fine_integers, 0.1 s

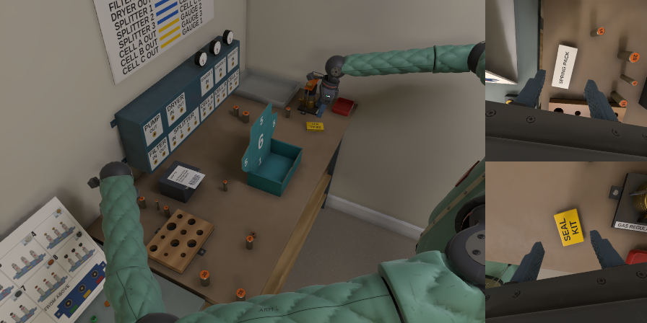R 715 -587 107, 15 9 -99, 48 -88 0, 70. L 940 304 107, 17 0 -98, 1 -100 0, 60. Camera 232 676 1034, 41 -60 -69, -81 -58 1
71496,-58721,10676,-29875,-7650,-2572,7020,93962,30358,10742,-31279,-230,-2744,6038

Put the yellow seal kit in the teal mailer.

71564,-58817,9805,-29785,-7900,-2555,7020,93950,30297,10699,-31264,-237,-2758,6037
